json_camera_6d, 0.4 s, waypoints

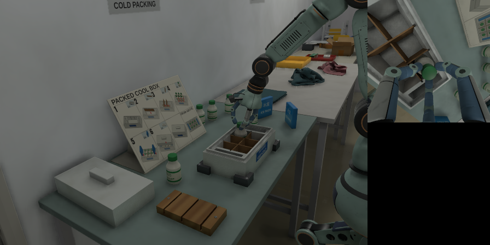R 229 5 1138, -22 82 52, 10 -51 85, 32, tips 0 -23 147, 21 11 147, -21 12 146. Base. Camera 566, -6 -92 -38
{"arm": {"position": [0.229, 0.005, 1.138], "rotation": [-0.970, -0.240, -0.030, 0.101, -0.513, 0.853], "gripper": 0.032, "thumb": [0.000, -0.023, 0.147], "index": [0.021, 0.011, 0.147], "middle": [-0.021, 0.012, 0.146]}, "base": [0.000, 0.000, 0.000]}

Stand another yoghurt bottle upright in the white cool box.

{"arm": {"position": [0.211, -0.019, 1.115], "rotation": [-0.972, -0.225, -0.069, 0.058, -0.512, 0.857], "gripper": 0.044, "thumb": [0.000, -0.030, 0.147], "index": [0.026, 0.015, 0.146], "middle": [-0.026, 0.015, 0.146]}, "base": [0.000, 0.000, 0.000]}
